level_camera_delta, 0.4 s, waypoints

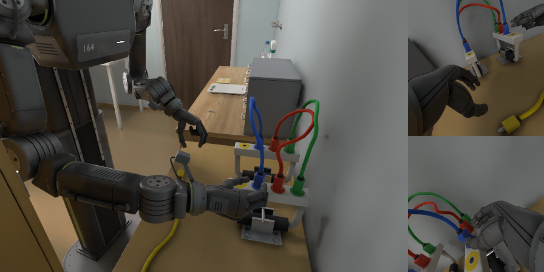R 107 330 382, 69 16 71, 72 0 -70, 28, tips 13 19 104, 20 59 105, 5 59 106, -8 34 55, -18 33 50. L -35 379 629, 9 93 -36, -98 14 12, 37, tips 12 -14 104, 20 -64 105, 5 -64 105, -9 -34 56, -18 -33 50. Base. Camera 1246, 0 49 87, 100 0 0

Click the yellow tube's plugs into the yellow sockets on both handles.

R500500500500500500501t500500500i500500500m500500500r500500500l500500501 L453546495551505495500t500500500i500500500m500500500r500500500l500500499 B500500500
